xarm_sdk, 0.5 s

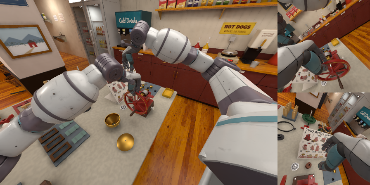R 721 -424 334, 0 0 -100, 98 -18 0, 56, tips 21 20 153, 34 96 155, 9 96 154. L 553 -342 261, 6 -14 -99, -32 93 -15, 6, tips 21 -41 153, 32 -67 154, 9 -68 154. Base. Head -41 37. Camera 196 -58 602, 60 -52 -61, -66 -75 0
right.set_servo_cartesian([720.8, -423.9, 334.4, -179.8, 0.1, 79.7])
right.set_gripper_position(397)
right.move_thumb(21.2, 20.1, 153.4)
right.move_index(33.6, 95.8, 154.6)
right.move_middle(9.0, 96.2, 154.3)
left.set_servo_cartesian([553.4, -341.5, 261.4, -171.1, 0.5, -161.0])
left.set_gripper_position(44)
left.move_thumb(21.0, -40.8, 153.2)
left.move_index(31.9, -66.6, 153.8)
left.move_middle(9.3, -67.9, 154.0)
base.move(0.0, 0.0, 0.0)
head.move(-41.2, 37.3)

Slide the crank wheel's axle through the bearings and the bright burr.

right.set_servo_cartesian([720.2, -423.5, 334.9, -179.9, 0.1, 79.7])
right.move_thumb(21.3, 20.1, 153.5)
right.move_index(33.6, 95.7, 154.8)
right.move_middle(9.0, 96.4, 154.4)
left.set_servo_cartesian([557.1, -353.6, 264.6, -171.1, 0.6, -161.0])
left.set_gripper_position(0)
left.move_thumb(24.3, -73.6, 140.1)
left.move_index(29.3, -49.9, 145.8)
left.move_middle(7.7, -54.9, 147.0)
base.move(0.1, 0.1, 0.0)
